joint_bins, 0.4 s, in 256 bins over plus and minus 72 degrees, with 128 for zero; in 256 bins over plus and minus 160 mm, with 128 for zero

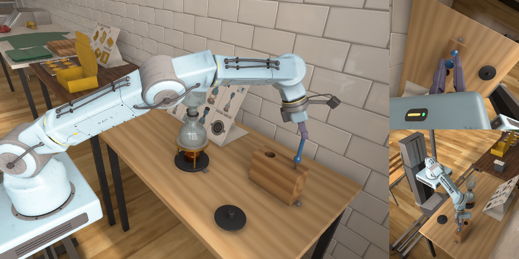R joints 41 58 30 43 -62 75 -163, 690 -425 257, 24 -36 -90, -81 -58 1, 14. Torso joints 491. Camera 36 -697 641, 56 65 -51, 76 -64 2

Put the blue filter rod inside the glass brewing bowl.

130 120 133 137 124 131 132 0 129
